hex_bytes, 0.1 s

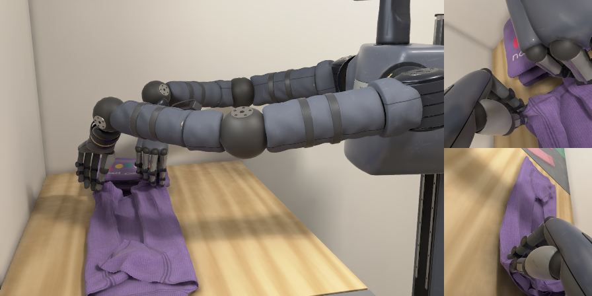R -159 362 1193, -6 100 -2, 8 -1 -100, 0, tips 13 41 126, 22 53 126, 1 51 127, -13 47 122, -28 49 110. L -298 361 1160, -21 98 0, 34 7 -94, 0, tips 14 -40 125, 21 -52 126, 4 -50 127, -13 -47 122, -28 -49 110. Base. Camera 1226, 0 23 97, 100 2 0

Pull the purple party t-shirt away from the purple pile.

8098007E080F7F37FFFFF8008008008008008008008008008008008008008008007F07FF7E381F7FD7FAFF5800800800800800800800800800800800800800800800800800800
